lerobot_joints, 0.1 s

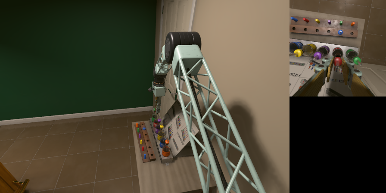R joints 4 58 70 0 51 86, 1001 -72 248, 0 0 -100, 100 0 0, 27. Torso joints 314. Base. Camera 68 195 967, 84 -14 -52, -16 -99 0
{"j1.pos": 4.2, "j2.pos": 58.5, "j3.pos": 70.1, "j4.pos": -0.1, "j5.pos": 51.4, "j6.pos": 86.0, "grip.pos": 15, "t1.pos": 314.5, "forward.pos": 0.0, "left.pos": 0.0, "turn_left.pos": 0.0}

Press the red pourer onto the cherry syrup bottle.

{"j1.pos": 4.2, "j2.pos": 59.4, "j3.pos": 70.2, "j4.pos": 0.0, "j5.pos": 50.5, "j6.pos": 85.9, "grip.pos": 1, "t1.pos": 314.4, "forward.pos": 0.1, "left.pos": 0.0, "turn_left.pos": 0.0}
